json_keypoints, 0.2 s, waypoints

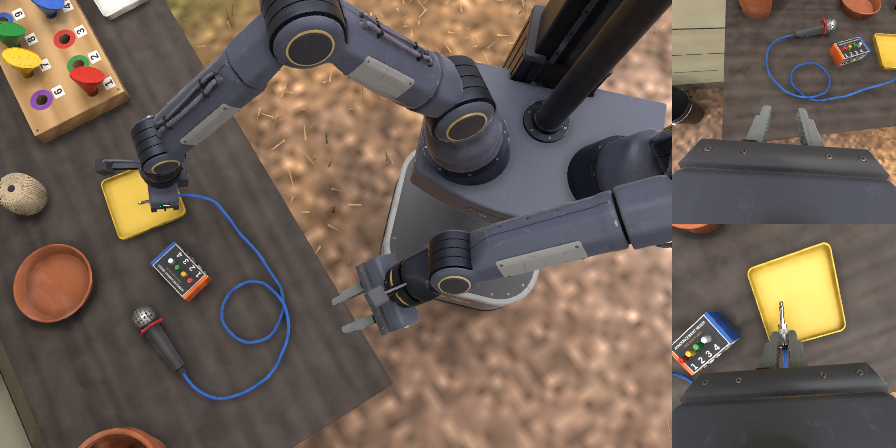R 304 -686 65, 13 -25 -96, -90 -44 -1, 11. L 440 -293 156, 40 -57 -72, -82 -57 0, 36. Camera 523 -284 1039, -25 -7 -97, -25 97 0
{"right": {"points": [288.6, -655.8, 180.4, 317.9, -678.6, 65.2, 289.6, -692.4, 65.0]}, "left": {"points": [392.9, -224.1, 242.4, 417.3, -308.8, 156.3, 463.5, -276.8, 156.3]}}

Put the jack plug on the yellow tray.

{"right": {"points": [280.4, -694.9, 173.2, 302.5, -721.9, 57.9, 283.7, -729.3, 57.8]}, "left": {"points": [392.7, -224.1, 242.5, 417.1, -308.8, 156.3, 463.3, -276.8, 156.3]}}
